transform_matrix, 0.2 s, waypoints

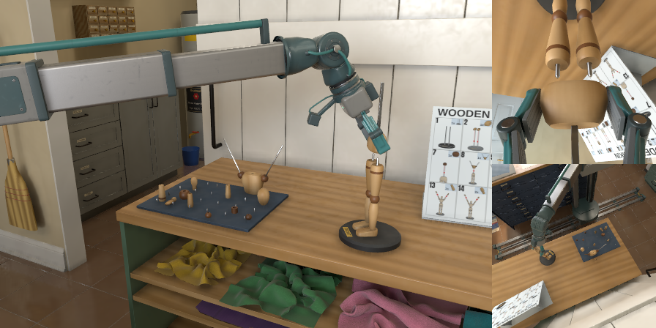R 708 -707 231, 25 -46 -85, 88 48 1, 62. Base. Camera -230 -880 474, 84 45 -30, 46 -89 -2
matrix: -0.404 0.879 0.251 0.708 0.752 0.476 -0.455 -0.707 -0.520 0.005 -0.854 0.231; gripper: 0.062
base: 0.000 0.000 0.000

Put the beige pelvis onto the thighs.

matrix: -0.399 0.881 0.253 0.709 0.751 0.473 -0.460 -0.707 -0.525 0.006 -0.851 0.229; gripper: 0.052
